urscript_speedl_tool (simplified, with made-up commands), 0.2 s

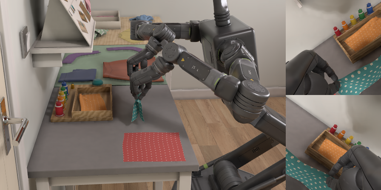R -28 577 1564, -8 98 -16, -98 -11 -18, 0, tips 16 39 124, 16 54 124, 7 45 65, -10 43 58, -21 41 52. L -13 577 1401, -11 98 13, 99 11 0, 0, tips 16 -41 123, 16 -55 124, 7 -45 63, -10 -43 56, -22 -42 51. Base. Camera 1478, 0 38 93, 100 0 0

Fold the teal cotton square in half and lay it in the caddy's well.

right: speedl(in_tool([-0.091, 0.042, -0.052, -0.02, -0.01, 0.00]), a=5)
right: rq_move(255)
right: set_thumb([0.000, 0.000, 0.000])
right: set_index([0.000, 0.000, 0.000])
right: set_middle([0.000, 0.000, 0.000])
right: set_ring([0.000, 0.000, 0.000])
right: set_little([0.000, 0.000, 0.000])
left: speedl(in_tool([0.092, -0.057, -0.023, 0.02, 0.01, -0.01]), a=5)
left: rq_move(255)
left: set_thumb([0.000, 0.000, 0.000])
left: set_index([0.000, 0.000, 0.000])
left: set_middle([0.000, 0.000, 0.000])
left: set_ring([0.000, 0.000, 0.000])
left: set_little([0.000, 0.000, 0.000])
set_base([0.000, 0.000, 0.00])
